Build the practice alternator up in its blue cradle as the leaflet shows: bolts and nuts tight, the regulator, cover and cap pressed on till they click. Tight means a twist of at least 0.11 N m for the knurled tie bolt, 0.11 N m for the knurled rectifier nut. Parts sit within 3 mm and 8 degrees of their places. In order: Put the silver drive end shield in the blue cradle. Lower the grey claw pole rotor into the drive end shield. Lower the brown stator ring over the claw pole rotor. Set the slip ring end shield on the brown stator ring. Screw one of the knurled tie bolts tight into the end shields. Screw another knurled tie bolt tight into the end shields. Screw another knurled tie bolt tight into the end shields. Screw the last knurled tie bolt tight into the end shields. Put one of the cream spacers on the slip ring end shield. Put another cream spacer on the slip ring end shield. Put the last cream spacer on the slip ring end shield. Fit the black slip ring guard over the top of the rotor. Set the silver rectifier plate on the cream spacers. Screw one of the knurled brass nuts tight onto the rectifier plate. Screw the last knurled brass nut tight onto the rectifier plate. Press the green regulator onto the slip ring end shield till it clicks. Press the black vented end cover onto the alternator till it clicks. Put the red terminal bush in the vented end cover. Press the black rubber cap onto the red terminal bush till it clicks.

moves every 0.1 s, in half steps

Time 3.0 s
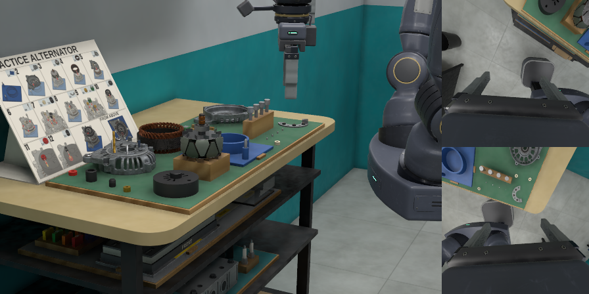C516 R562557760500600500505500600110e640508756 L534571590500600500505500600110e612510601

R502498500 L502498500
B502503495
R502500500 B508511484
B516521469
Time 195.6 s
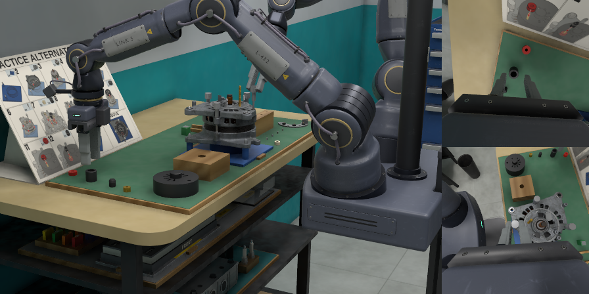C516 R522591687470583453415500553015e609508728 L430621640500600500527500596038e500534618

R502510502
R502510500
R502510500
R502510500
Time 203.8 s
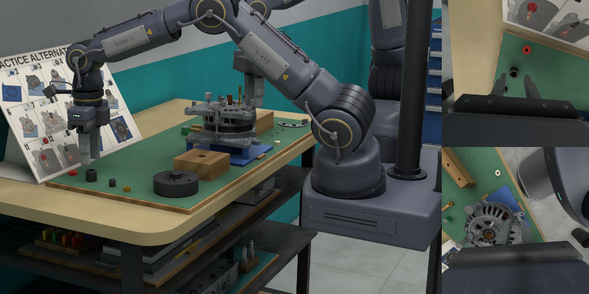C516 R522600687500600500567500426022e592506691 L430622640500600500527500596038e500534619

R502496502500392500500
R502496500500390500500
R502498500500390500500
R502498500500388500500
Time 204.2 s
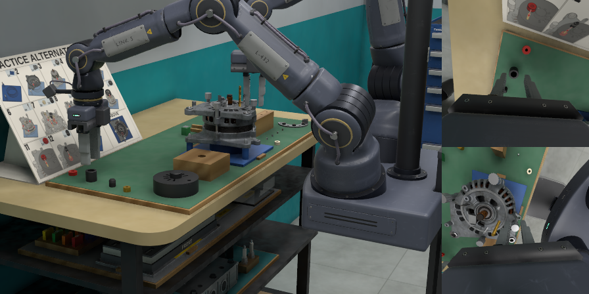C516 R522600687500600500600500497022e591506699 L430622640500600500527500596038e500534618

R502498502498386500500
R502498502498386500500
R504500502500388500500
R504500500500390500500
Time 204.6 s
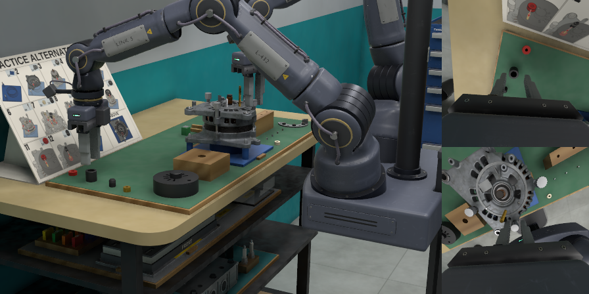C516 R522600687500600500568500573022e590506706 L430621640500600500527500596038e500534618

R502500500500390500500
R502498500500390500500
R502498500500388500500
R502498500500386500500e494504517
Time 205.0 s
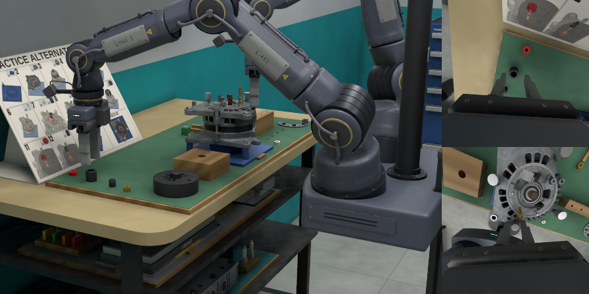C516 R522600687500600500493500600022e589507711 L430621640500600500527500596038e500534618

R502500500500386500500
R504500500500388500500
R504500502500388500500
R502498502500388500500
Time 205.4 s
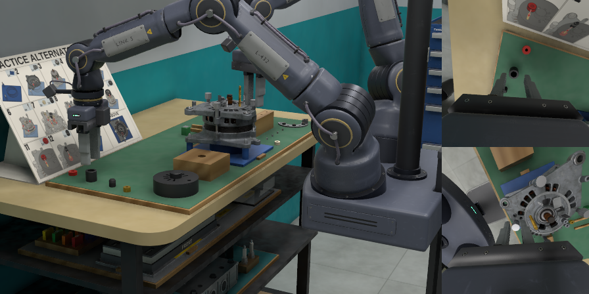C516 R522600687500600500421500561022e588508715 L430621640500600500527500596038e500534618

R502498500500388500500
R502500500500388500500
R502500500500388500500
R502500500500390500500
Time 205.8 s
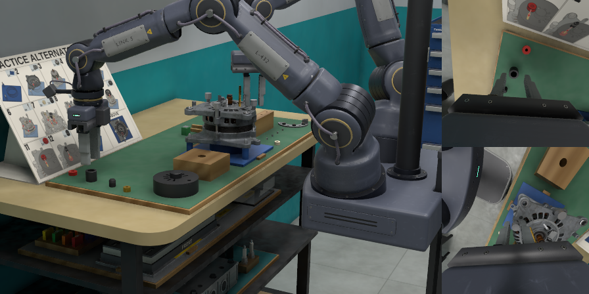C516 R522600687500600500402500482022e586510720 L430621640500600500527500596038e500534618

R502498502500390500500
R504498502498388500500
R502500500498386500500e494508517
R502500500500394500478
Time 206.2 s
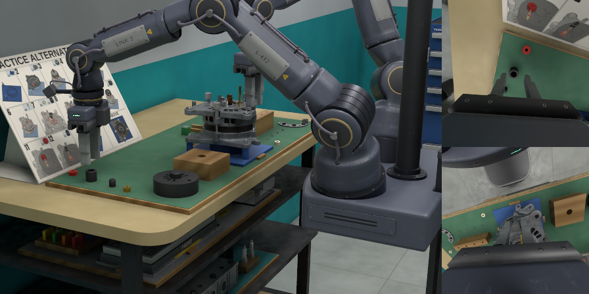C516 R522600687500600500447500415022e585512724 L430622640500600500527500596038e500534618

R502498500500438500500
hold
R504500502500500500500
hold
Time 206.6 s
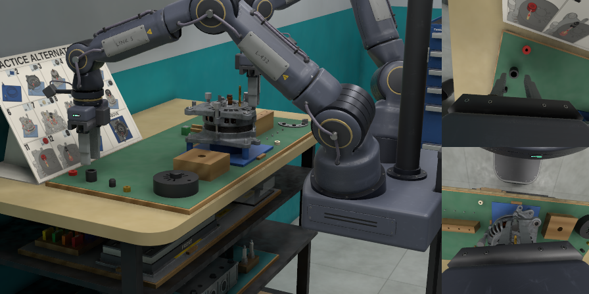C516 R522600687500600500472500404015e584512725 L430622640500600500527500596038e500534618

hold
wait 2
R504500502500548500500
R504500502500594500500
R504500502500612500500
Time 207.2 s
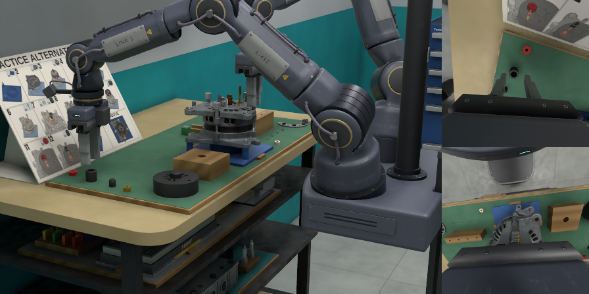C516 R522600687500600500442500418015e585511724 L430622640500600500527500596038e500534618

R504500502500612500500
R504500502502612500500
R504500502502612500500
R504500502500614500500
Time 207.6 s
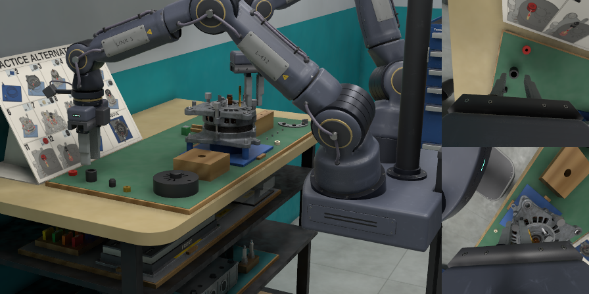C516 R522600687500600500401500487015e586510719 L430622640500600500527500596038e500534618

R504500502500614500500
R504500502500610500500
R504500502500614500500
R504500502500612500500
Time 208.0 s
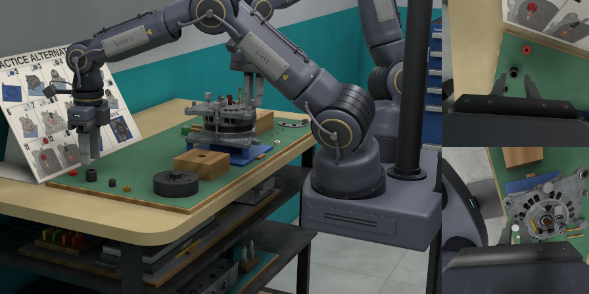C516 R522600687500600500423500564015e588508715 L430622640500600500527500596038e500534618

R504500502500612500500e505494471
R504500502500610500500
R504500502500610500500
R504500502500612498500
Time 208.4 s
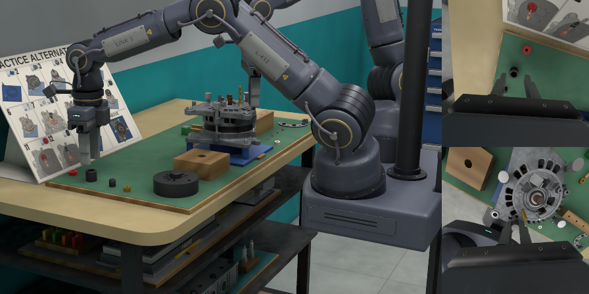C516 R522600687500600500495500600015e589507710 L430622640500600500527500596038e500534618

R504500502500614498500
R504500502500610500500
R504500502500610500500
R504500502500610500500
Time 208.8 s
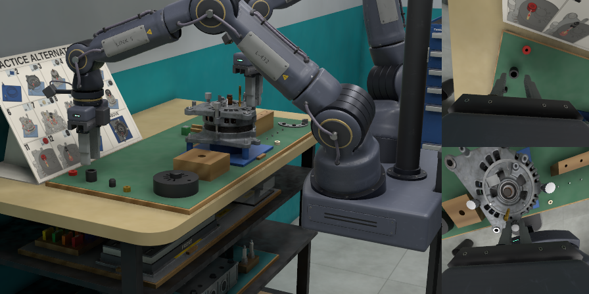C516 R522600687500600500571500570015e590506705 L430622640500600500527500596038e500534618

R504500502500610500500
R504500502500612500500
R504500502500612500500e503498461
R504500502500610500500
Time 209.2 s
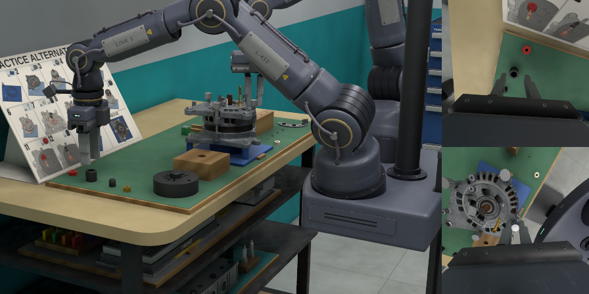C516 R522600687500600500600500496015e591506699 L430621640500600500527500596038e500534618

R504500502500612500500
R504500502500614500500
R504500502500604500515
R504500502500568500507
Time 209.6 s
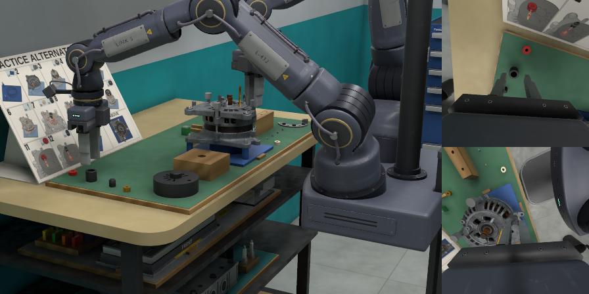C516 R522600687500600500566500424015e593506691 L430622640500600500527500596038e500534618

R504500502500520500500
R504500502500460500500
R502498500500412500500
R500498500500392500500
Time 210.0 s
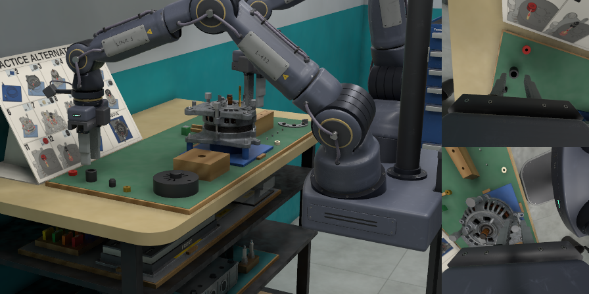C516 R522600687500600500580500440022e592506693 L430622640500600500527500596038e500534619

R502498500500388500500
R502498502500388500500
R502498502500388500500
R502500500500388500500
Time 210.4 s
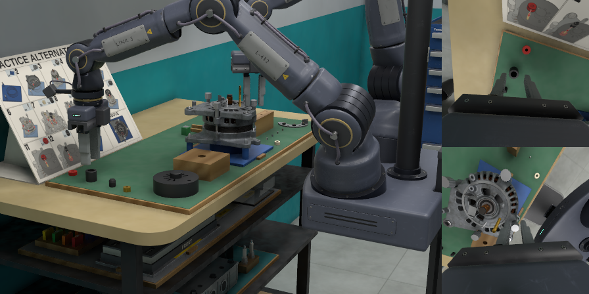C516 R522600687500600500598500519022e591506701 L430622640500600500527500596038e500534618

R504500500500388500500
R504498502500388500500
R502498502500390500500
R502500500500388500500
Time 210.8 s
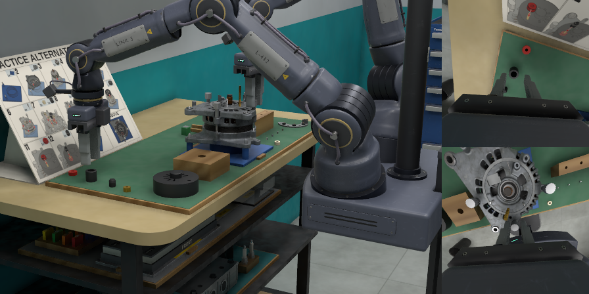C516 R522600687500600500552500585022e590507707 L430621640500600500527500596038e500534618

R502500500500388500500
R502498500500388500500
R502498500500388500500e494504517
R502498500500388500500
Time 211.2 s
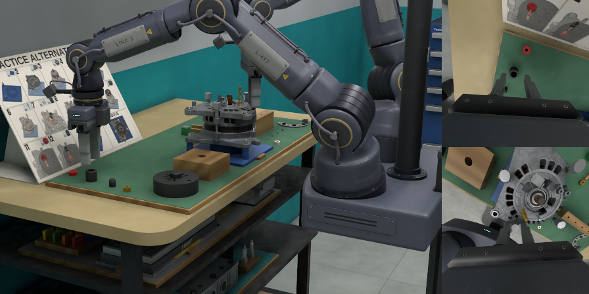C516 R522600687500600500472500596022e588507712 L430622640500600500527500596038e500534618

R504500502500386500500
R504500502500388500500
R502500500500388500500
R502498500500388500500
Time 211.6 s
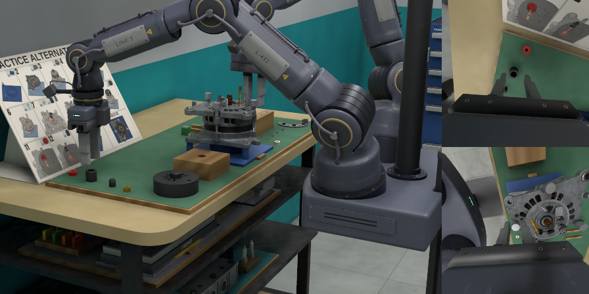C516 R522600687500600500410500543022e587509716 L430621640500600500527500596038e500534618

R502498500500390500500
R502498502500388500500
R502500500500388500500
R502500500500388500500
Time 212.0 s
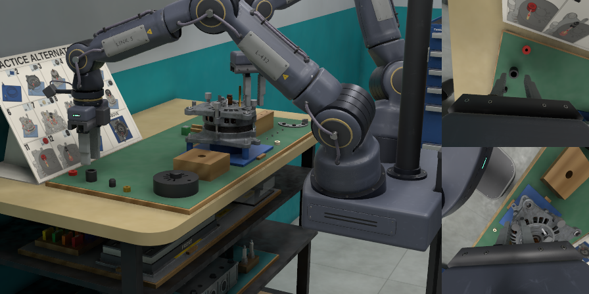C516 R522600687500600500407500463022e586510721 L430622640500600500527500596038e500534618

R504500500500388500500
R502498502500386500500e494508517
R502498502500396500478
R502498500500436500500
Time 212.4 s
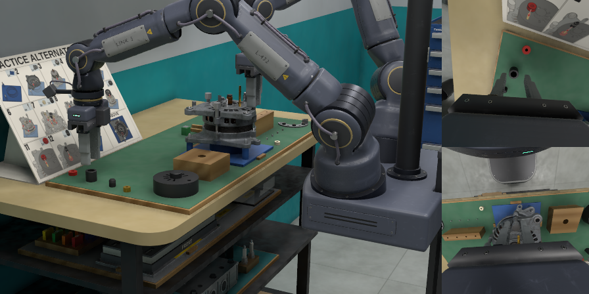C516 R522600687500600500463500407022e584512725 L430622640500600500527500596038e500534618

R502500500500480500500
hold
R504500502500502500500
hold
R504500502500502500500
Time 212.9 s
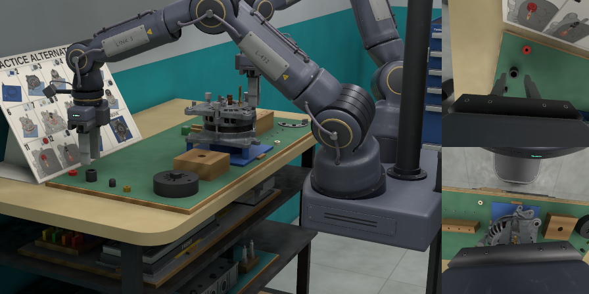C516 R522600687500600500471500404015e584512725 L430622640500600500527500596038e500534618

hold
hold
R504500502500546500500
R504500502500592500500
R504500502500612500500
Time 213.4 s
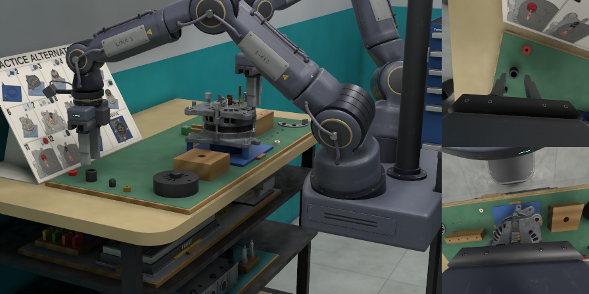C516 R522600687500600500442500418015e585511724 L430622640500600500527500596038e500534618

R504500502500612500500
R504500502500612500500
R504500502500612500500
R504500502500614500500
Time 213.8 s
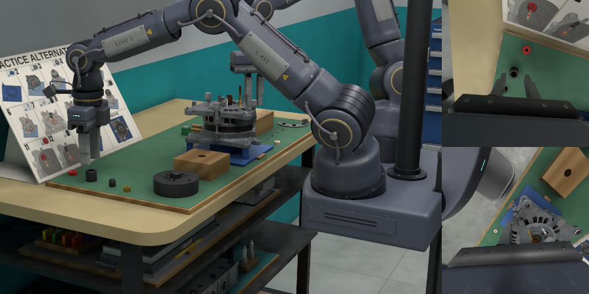C516 R522600687500600500401500487015e586510720 L430622640500600500527500596038e500534618

R504500502500614500500
R504500502500614500500
R504500502500612500500
R504500502500614500500e505492471
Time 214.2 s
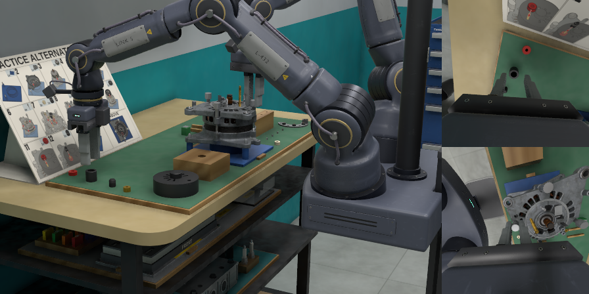C516 R522600687500600500423500564015e587509715 L430622640500600500527500596038e500534618

R504500502500612500500
R504500502500614500500
R504500502500614500500
R504500502500610500500
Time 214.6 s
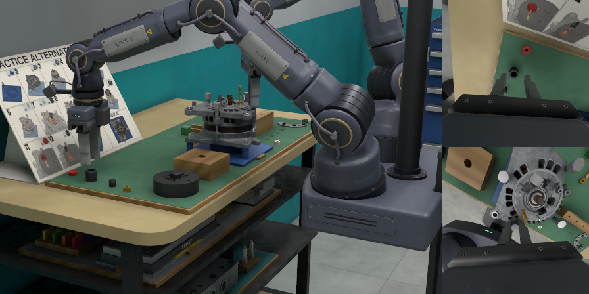C516 R522600687500600500495500600015e589507710 L430622640500600500527500596038e500534618

R504500502500614500500
R504500502500614500500
R504500502500612500500
R504500502500612500500
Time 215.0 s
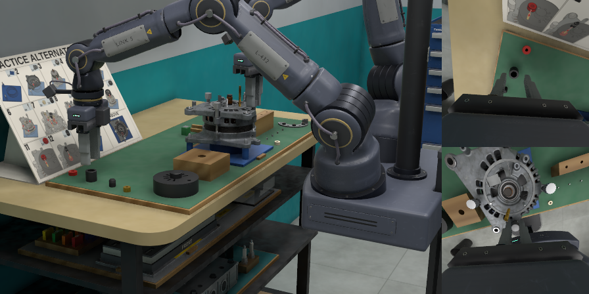C516 R522600687500600500570500572015e590506705 L430622640500600500527500596038e500534618

R504500502500614500500
R504500502500610500500e504500465
R504500502500612500500
R504500502500614500500
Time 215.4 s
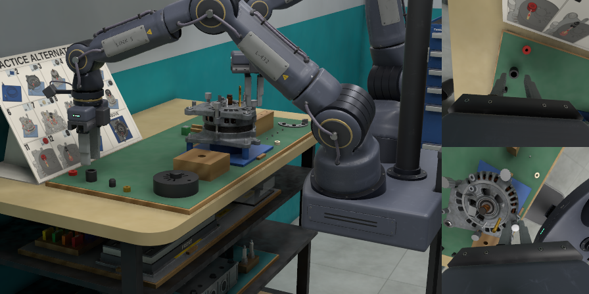C516 R522600687500600500600500497015e591506699 L430622640500600500527500596038e500534618

R504500502500612500500
R504500502500612500500
R504500502500602500515
R504500502500570500507
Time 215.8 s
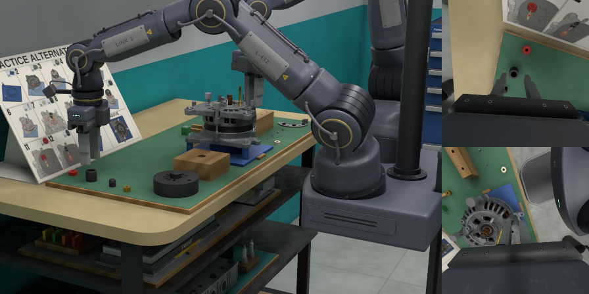C516 R522600687500600500566500425015e592506691 L430622640500600500527500596038e500534618

R504500502500520500500
R502500502500460500500
R502498500500414500500
R502498500500392500500
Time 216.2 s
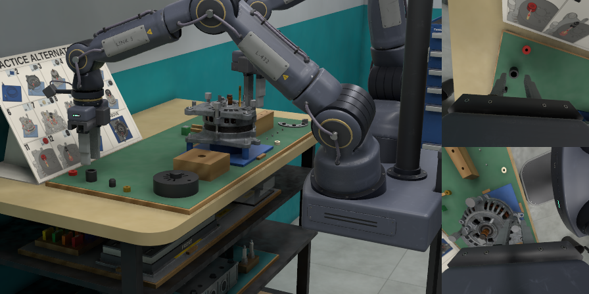C516 R522600687500600500580500440022e592506693 L430622640500600500527500596038e500534619

R502498500500388500500
R502498500500390500500
R502498500500386500500
R502498502500388500500
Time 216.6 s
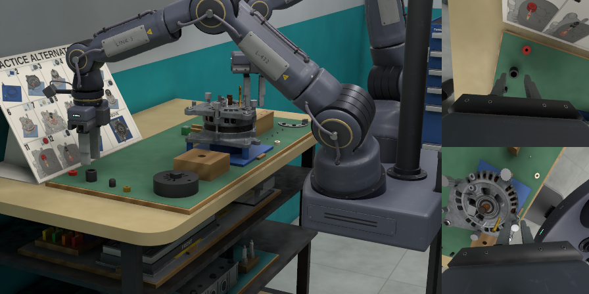C516 R522600687500600500598499519022e591506701 L430622640500600500527500596038e500534618

R502498502498390500500
R502500500498388500500
R504500500500388500500
R504498500500388500500e494502519
